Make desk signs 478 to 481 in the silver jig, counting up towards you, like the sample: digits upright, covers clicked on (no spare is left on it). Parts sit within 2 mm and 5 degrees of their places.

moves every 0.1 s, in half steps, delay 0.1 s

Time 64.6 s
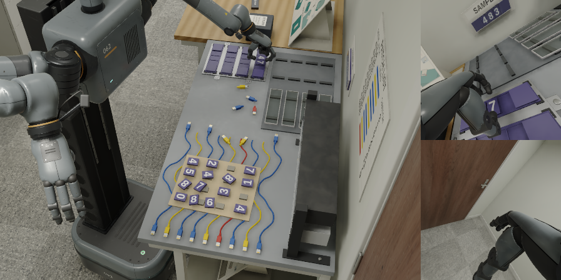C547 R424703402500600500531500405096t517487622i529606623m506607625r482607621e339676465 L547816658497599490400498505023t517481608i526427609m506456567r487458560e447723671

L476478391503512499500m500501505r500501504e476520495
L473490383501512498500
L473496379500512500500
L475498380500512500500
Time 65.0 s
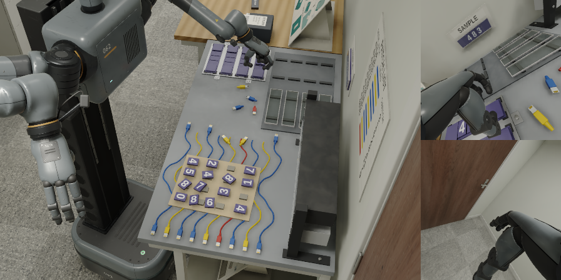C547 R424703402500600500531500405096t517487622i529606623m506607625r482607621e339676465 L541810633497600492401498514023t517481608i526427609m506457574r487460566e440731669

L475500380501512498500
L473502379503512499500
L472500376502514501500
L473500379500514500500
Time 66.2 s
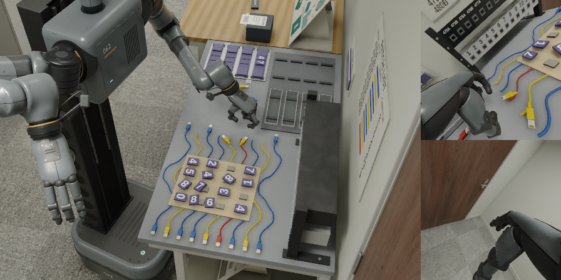C547 R424703402500600500531500405096t517487622i529606623m506607625r482607621e339676465 L524810556498600497408500540023t517481608i526427609m506457574r487460566e454763644

L473500379501514498500
L471500383501512498500
L472500385500512500500
L475502398500510500500
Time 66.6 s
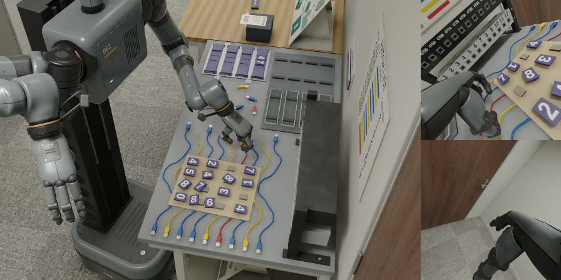C547 R424703402500600500531500405096t517487622i529606623m506607625r482607621e339676465 L517810526499600499413500550023t517481608i526427609m506457574r487460566e464772620

L479506413501508498500e523508433
L484514431501508498500
L487520448500506500500
L491522467
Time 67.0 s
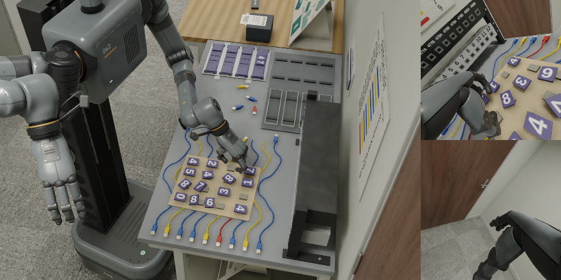C547 R424703402500600500531500405096t517487622i529606623m506607625r482607621e339676465 L512813508500600500417500555023t517481608i526427609m506457574r487460566e468774607

L496522485498502499500
L498514495
hold
hold
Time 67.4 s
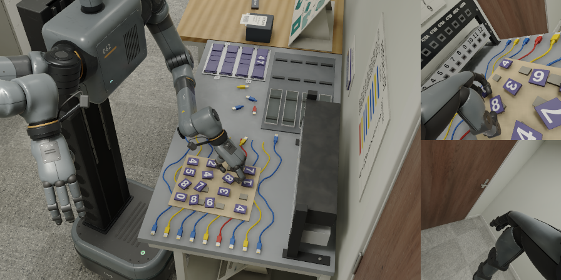C547 R424703402500600500531500405096t517487622i529606623m506607625r482607621e339676465 L512816504500600500417500556023t517481608i526427609m506457574r487460566e467774605

hold
hold
hold
L499508502
L499518502
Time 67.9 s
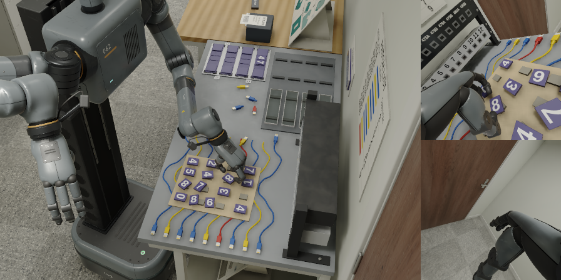C547 R424703402500600500531500405096t517487622i529606623m506607625r482607621e339676465 L512816504500600499417500556023t517481608i526427609m506457574r487460566e467774605

L499518502
L500514500
hold
L500502500
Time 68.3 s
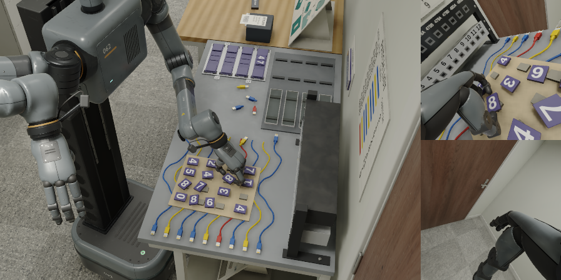C547 R424703402500600500531500405096t517487622i529606623m506607625r482607621e339676465 L511820504500600499417500556023t517481608i526427609m506457574r487460566e467774605

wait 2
Lt501494500i500505500
hold
L500502500i499505500
Lt500500499i500502499
L499500502t501498498i500504498m500500498r500499498
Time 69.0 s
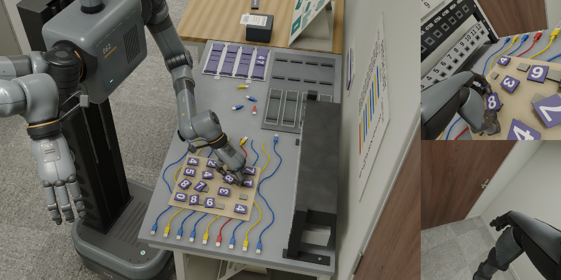C547 R424703402500600500531500405096t517487622i529606623m506607625r482607621e339676465 L511820504500600499417501556019t517479608i526430610m506457574r487460566e466774605

L499496502m500500497r500500497
L501482503t501496499i500504499m500500497r500500497
L502466510t500496499m500500497r500500497
L508456535500496500500t500495499i500505498m500500497r500500497
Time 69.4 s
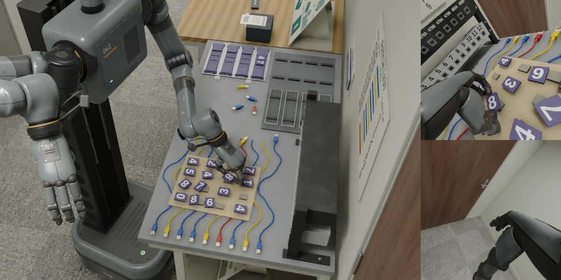C547 R424703402500600500531500405096t517487622i529606623m506607625r482607621e339676465 L512816505500600499417500556018t517478608i526430609m506457571r487460563e467774606

L514454564500492500500t500494499i499506498m500500497r500500497
L522464594500488500500e490490573
L528476615500486500500t501493498i500507498m500500497r500499498e484482590
L530486625500486500500
